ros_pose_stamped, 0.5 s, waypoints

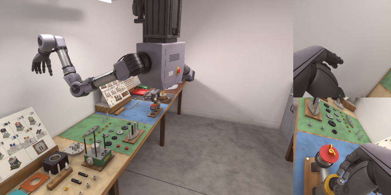R 358 -477 952, 0 0 -100, 41 91 0, 18, tips 15 30 124, 22 64 125, 5 63 125, -11 40 66, -27 38 59. L 593 425 1370, 0 0 -100, -100 0 0, 96, tips 15 12 123, 26 -105 124, 5 -106 125, -16 -106 122, -40 -102 103. Base. Camera -585 944 1618, 56 -75 -35, -80 -60 0
right_pose: {position: {x: 0.3576, y: -0.4773, z: 0.9524}, orientation: {x: 0.210, y: 0.978, z: 0.001, w: 0.002}}
right_gripper: {position: 0.0184}
right_thumb: {thumb_x: 0.0146, thumb_y: 0.0301, thumb_z: 0.1243}
right_index: {index_x: 0.0220, index_y: 0.0639, index_z: 0.1251}
right_middle: {middle_x: 0.0050, middle_y: 0.0631, middle_z: 0.1255}
right_ring: {ring_x: -0.0113, ring_y: 0.0400, ring_z: 0.0657}
right_little: {little_x: -0.0271, little_y: 0.0377, little_z: 0.0593}
left_pose: {position: {x: 0.5930, y: 0.4247, z: 1.3704}, orientation: {x: -0.707, y: 0.707, z: 0.000, w: 0.001}}
left_gripper: {position: 0.0960}
left_thumb: {thumb_x: 0.0150, thumb_y: 0.0120, thumb_z: 0.1231}
left_index: {index_x: 0.0259, index_y: -0.1054, index_z: 0.1244}
left_middle: {middle_x: 0.0050, middle_y: -0.1062, middle_z: 0.1253}
left_ring: {ring_x: -0.0161, ring_y: -0.1063, ring_z: 0.1217}
left_little: {little_x: -0.0397, little_y: -0.1020, little_z: 0.1032}
base: {forward: 0.0000, left: 0.0000, turn_left: 0.000}

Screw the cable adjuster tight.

right_pose: {position: {x: 0.3571, y: -0.4764, z: 0.9527}, orientation: {x: 0.230, y: 0.973, z: 0.001, w: -0.001}}
right_gripper: {position: 0.0059}
right_thumb: {thumb_x: 0.0155, thumb_y: 0.0329, thumb_z: 0.1246}
right_index: {index_x: 0.0216, index_y: 0.0549, index_z: 0.1252}
right_middle: {middle_x: 0.0050, middle_y: 0.0524, middle_z: 0.1256}
right_ring: {ring_x: -0.0115, ring_y: 0.0402, ring_z: 0.0654}
right_little: {little_x: -0.0272, little_y: 0.0380, little_z: 0.0590}
left_pose: {position: {x: 0.5925, y: 0.4245, z: 1.3700}, orientation: {x: -0.707, y: 0.707, z: 0.000, w: 0.000}}
base: {forward: -0.0001, left: -0.0001, turn_left: 0.000}
